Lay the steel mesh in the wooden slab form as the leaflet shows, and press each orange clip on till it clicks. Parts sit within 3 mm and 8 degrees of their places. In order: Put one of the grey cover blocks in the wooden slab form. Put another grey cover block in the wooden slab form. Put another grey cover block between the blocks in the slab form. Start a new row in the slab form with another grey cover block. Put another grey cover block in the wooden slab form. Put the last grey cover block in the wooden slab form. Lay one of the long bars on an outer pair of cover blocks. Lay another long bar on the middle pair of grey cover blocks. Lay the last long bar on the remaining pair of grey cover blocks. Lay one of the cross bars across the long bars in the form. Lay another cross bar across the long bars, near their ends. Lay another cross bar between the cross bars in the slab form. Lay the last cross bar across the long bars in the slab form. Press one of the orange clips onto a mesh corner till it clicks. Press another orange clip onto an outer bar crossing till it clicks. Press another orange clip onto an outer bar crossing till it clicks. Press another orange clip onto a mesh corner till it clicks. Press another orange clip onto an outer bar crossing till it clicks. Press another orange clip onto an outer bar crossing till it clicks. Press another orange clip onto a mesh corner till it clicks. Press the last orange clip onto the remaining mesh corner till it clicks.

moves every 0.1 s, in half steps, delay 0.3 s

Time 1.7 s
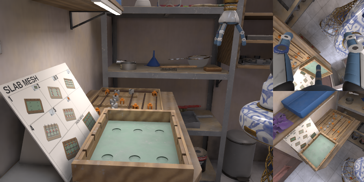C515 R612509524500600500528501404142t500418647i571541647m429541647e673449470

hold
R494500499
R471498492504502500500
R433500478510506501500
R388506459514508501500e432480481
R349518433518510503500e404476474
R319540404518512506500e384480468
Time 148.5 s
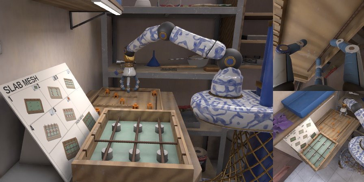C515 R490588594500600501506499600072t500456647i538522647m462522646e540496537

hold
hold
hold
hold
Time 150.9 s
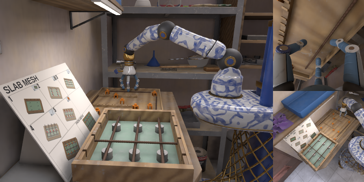C515 R490586594501600500506500600072t500456647i538522647m462522647e540495536

hold
R500498504t500505494i495498493m505498493
R500496512503500501500t500509490i490495487m510495487
R502496518t500512487i490495487m510495487
R503496520503500501500t500512491i491495492m509495492
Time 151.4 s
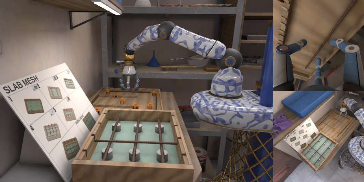C515 R490586594501600500506500600072t500456647i538522647m462522647e540495536

R502498515503500501500i491494497m509495497
Ri491495499m509495499
R500500500t500502499m505497499
Rt500504500i495497500m505497500
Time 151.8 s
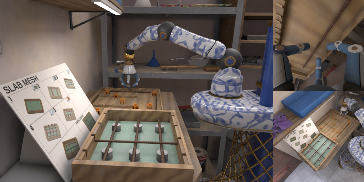C515 R490585597501600502506498600044t500470633i526515633m474515633e540496538

Rt500506500i496498500m504497500
Rt500506500m503498500
Rt500504500
Rt500499500
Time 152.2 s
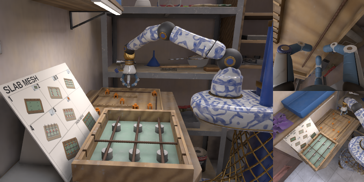C515 R490585598500600502506498600029t500475633i518511633m481511633e540496538

Rt500503498i494496497m506497497
Rt500502500i500499500m501500500
Rt500504498i496497497m504498497
Rt500501501i503502501m498501501
